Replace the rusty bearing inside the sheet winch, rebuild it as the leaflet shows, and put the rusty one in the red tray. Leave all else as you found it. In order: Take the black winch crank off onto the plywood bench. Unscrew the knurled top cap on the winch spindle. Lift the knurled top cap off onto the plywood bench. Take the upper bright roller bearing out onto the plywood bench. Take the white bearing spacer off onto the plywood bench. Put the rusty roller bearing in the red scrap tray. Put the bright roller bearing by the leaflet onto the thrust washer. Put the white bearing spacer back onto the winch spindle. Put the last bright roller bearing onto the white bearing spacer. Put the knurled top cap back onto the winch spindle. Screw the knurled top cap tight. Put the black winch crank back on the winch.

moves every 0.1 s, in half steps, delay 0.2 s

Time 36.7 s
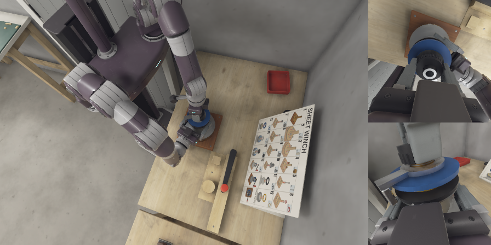C568 R496727346555506583583500445079e457654302 L494707341500600499492499400054e475593377

R502498504498500499490 L501494505501376498500
R502498504500500500490 L501494505501376498500
L501494505502378501500
L501494505500378500500
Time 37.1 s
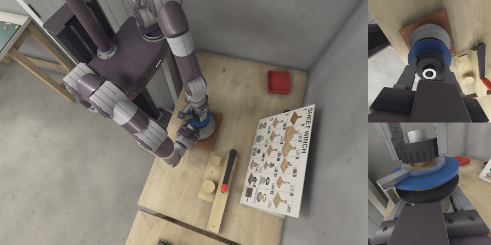C568 R496727346555507583583500445075e457654302 L494707341501600499572499431054e475593377

L500496504500386500500
L498496503500430500500
L500494504500474500500
L501494503
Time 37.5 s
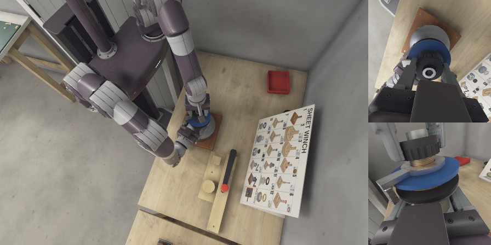C568 R496727346555507583583500445074e457654302 L495706341500600500599500512054e475593378

hold
hold
L498478503
L500456504500502500500
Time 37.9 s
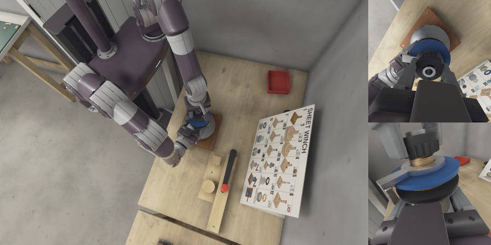C568 R496727346555507583583500445074e457654302 L495706341500600500597500523054e475592378

L502446508500510500500
L505450515500524500500
L512468531500554500500
L519486546502584501500
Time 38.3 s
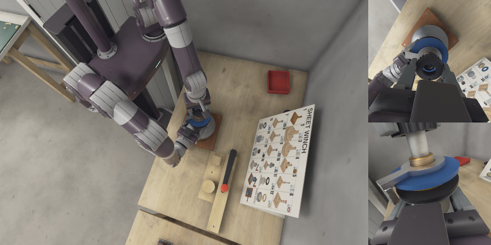C568 R496727346555507583583500445074e457654302 L495699342500600500598500520054e473588381

L521494555502602501500
L522496557500608500500
L521496559500610500500
L523500563502608501500
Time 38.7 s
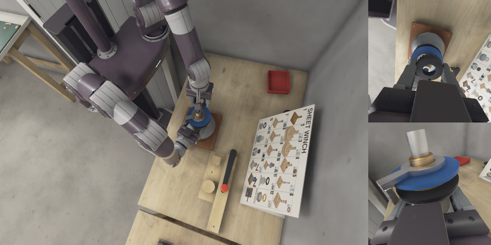C568 R496727346555507583583500445074e457654302 L498694350500600500594500466054e474584388

L527518575502596501500
R501494503 L535538586500582500500
R501484503 L536552592500564500500
R500468504 L534558591501548498500
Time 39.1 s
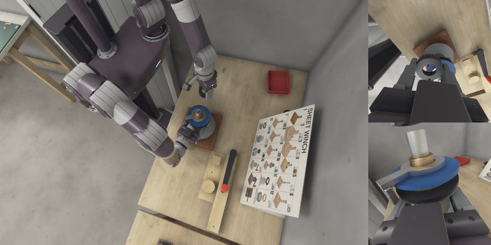C568 R496727346555507583583500445074e457654302 L503696363500600500544500410054e477582394

R502450504 L532562591501540498500
R500438504 L530562593501540498500
R501416505 L532562591501540498500
R501404505501498498500 L534566588501538498500
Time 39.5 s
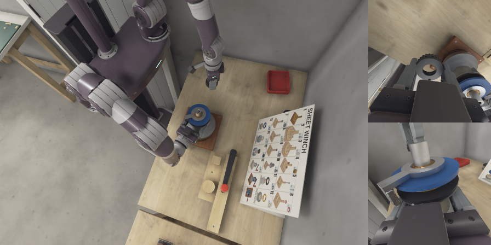C568 R496723346556508583583501444074e457649302 L511708381499600499505499400054e488587399

R501398505 L530576579501534498500
R500398504 L522586564501528498500
R498398503 L511598539499518497500
R497400501 L503606518
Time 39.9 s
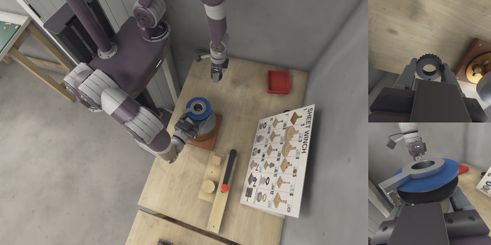C568 R496706347555508583583501444074e456632303 L518723399499600500478499403054e501598406

R496402500 L500600504
R494408494 L497588501499500497500
R492430474 L496564500
R489456449 L496542500
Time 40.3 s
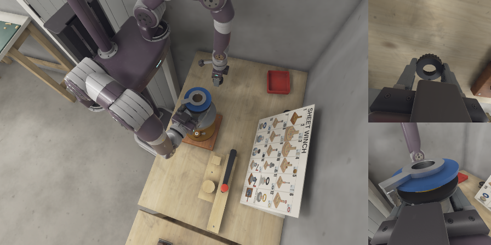C568 R496687347555508583583501445074e453614306 L520744405499600500470500405054e511618407

R484476418 L497520498
R483484396 L497506498500500500518
R481488388 Le461506511
R480488390 Le461504511
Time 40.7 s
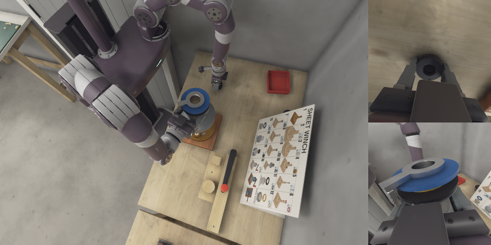C568 R494678337554508584584501446074e446607302 L520755405500600500470500405054e514628407

R480488393 Le461504511
R482488398499502497500 L498494503
R485488416 L499478502
R488488442 L499458502
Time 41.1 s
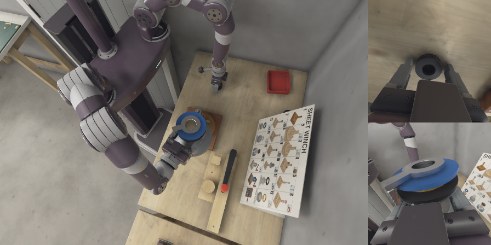C568 R491678313554507584584501446074e439612290 L520755404500600500470500405072e514628406

R493488473 L499430502500500500503
R497488493 L498408499
L495402485499506495500
L489406468496512491500
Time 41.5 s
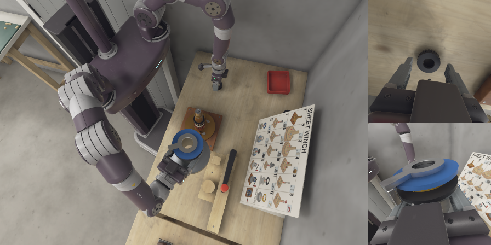C568 R488677299555507584584500445074e435616285 L520746404500600500470500405075e512619407

L488420446494520487500
L487436429491526483500
L485448421491528480500
L481454419488528481500
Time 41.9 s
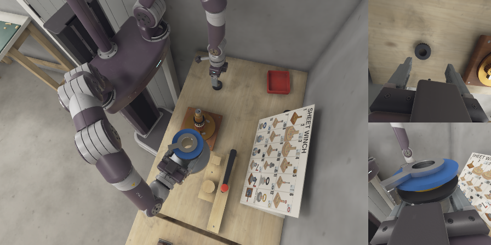C568 R488677299555507583584500445074e435616285 L519727397507600497462500408075e501601405

L477458421486528480500
L475460425484528481500
L470466430484526481500
L464472436481526481500
